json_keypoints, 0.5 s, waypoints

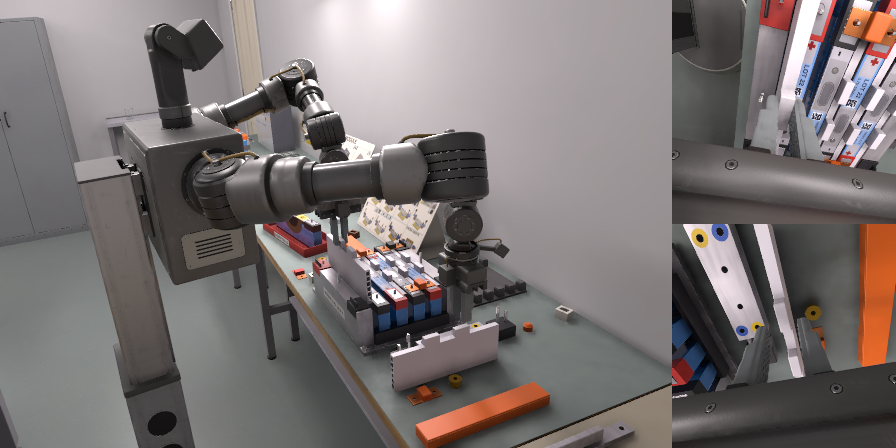R 493 -364 135, 0 0 -100, -11 -99 0, 28. L 407 10 198, 0 0 -100, 99 -11 0, 13. Base. Camera -150 -1124 726, 41 84 -36, 88 -46 -8
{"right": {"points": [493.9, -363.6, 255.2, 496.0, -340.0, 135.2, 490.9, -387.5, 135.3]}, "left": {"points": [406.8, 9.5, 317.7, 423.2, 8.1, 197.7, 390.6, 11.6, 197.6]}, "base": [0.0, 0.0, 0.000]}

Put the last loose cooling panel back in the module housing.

{"right": {"points": [494.4, -363.7, 216.3, 496.8, -340.0, 96.2, 491.7, -387.6, 96.3]}, "left": {"points": [407.6, 9.3, 247.8, 417.7, 8.1, 127.8, 397.8, 10.2, 127.8]}, "base": [-0.2, 0.0, 0.000]}
